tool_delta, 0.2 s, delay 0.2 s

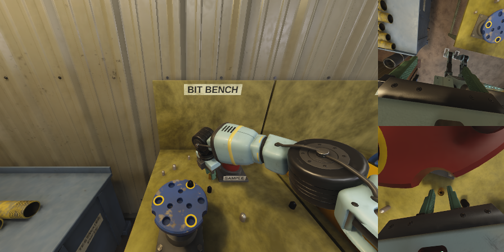R 100 441 441, 21 97 12, 49 1 -87, 30. L -296 88 85, 0 100 0, 100 0 0, 110. Base. Head 0 24. Camera 472, 0 41 91, 100 0 0

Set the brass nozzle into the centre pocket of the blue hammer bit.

R500499501501501500470
